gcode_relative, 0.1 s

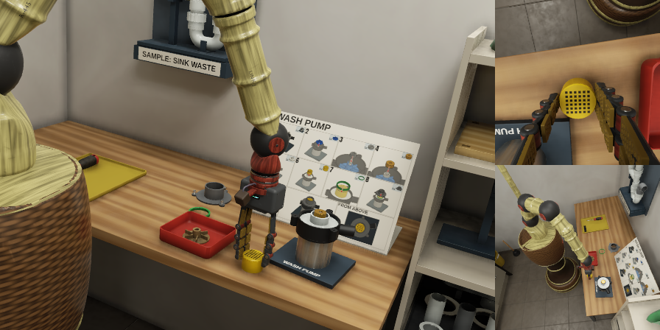R 397 -401 38, 0 0 -100, 17 98 0, 49. Base. Camera -635 -738 666, 88 32 -36, 38 -92 11

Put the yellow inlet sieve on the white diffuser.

G91 G1 X0.1 Y-0.1 Z4.9 A0.0 B0.0 C0.0 S43.9
